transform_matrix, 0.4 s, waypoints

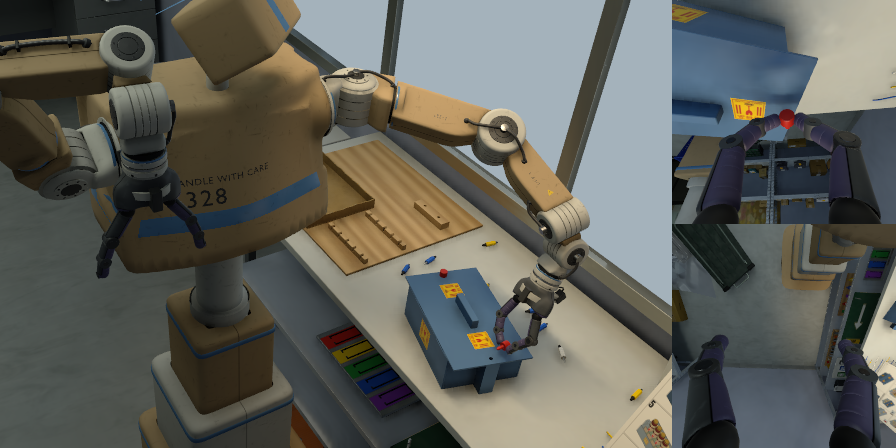R 266 -221 511, 0 0 -100, 0 100 0, 126, tips 0 -74 146, 0 74 147. L 402 454 127, -1 -41 -91, 100 -5 1, 13, tips 0 19 145, 0 -11 145. Base. Camera 1111 -497 1222, -66 46 -59, 53 84 7
right matrix: -1.000 0.002 -0.003 0.266 0.002 1.000 -0.001 -0.221 0.003 -0.001 -1.000 0.511; gripper: 0.126; thumb: 0.000 -0.074 0.146; index: 0.000 0.074 0.147
left matrix: 0.055 0.998 -0.010 0.402 0.909 -0.054 -0.413 0.454 -0.413 0.014 -0.911 0.127; gripper: 0.013; thumb: 0.000 0.019 0.145; index: 0.000 -0.011 0.145
base: 0.000 0.000 0.000

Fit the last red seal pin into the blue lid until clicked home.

right matrix: -1.000 0.002 -0.002 0.266 0.002 1.000 -0.001 -0.221 0.002 -0.001 -1.000 0.511
left matrix: 0.201 0.977 0.064 0.399 0.959 -0.183 -0.218 0.449 -0.202 0.105 -0.974 0.135; gripper: 0.000; thumb: 0.000 0.013 0.143; index: 0.000 -0.002 0.141
